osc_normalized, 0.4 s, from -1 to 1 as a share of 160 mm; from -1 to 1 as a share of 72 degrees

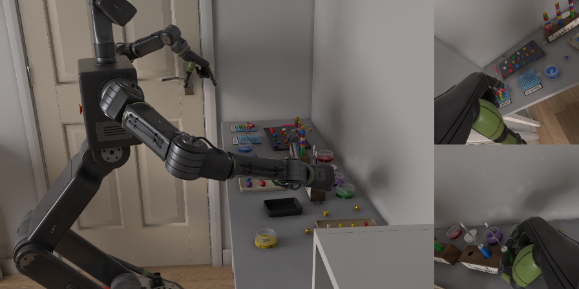R 585 -339 67, 23 81 -54, 96 -27 0, 2, tips 17 34 106, 18 58 108, 7 44 66, -10 42 59, -21 41 53. L 391 290 245, 0 -1 -100, -99 15 0, 72, tips 15 12 123, 15 -106 124, 6 -43 74, -10 -41 66, -21 -39 60. Base. Camera -50 -1553 660, 25 91 -34, 96 -27 -4

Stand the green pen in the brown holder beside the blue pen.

[0.000, 0.000, 0.000, 0.000, 0.000, 0.000, 0.82, -0.007, -0.041, 0.003, -0.011, 0.057, 0.014, 0.000, 0.000, -0.011, 0.000, 0.000, -0.011, 0.000, 0.000, -0.011, 0.000, 0.000, 0.000, 0.000, 0.000, 0.000, -0.48, 0.000, 0.000, 0.000, 0.000, 0.000, 0.000, 0.000, 0.000, 0.000, 0.000, 0.000, 0.000, 0.000, 0.000, 0.000, 0.000, 0.000, 0.000]
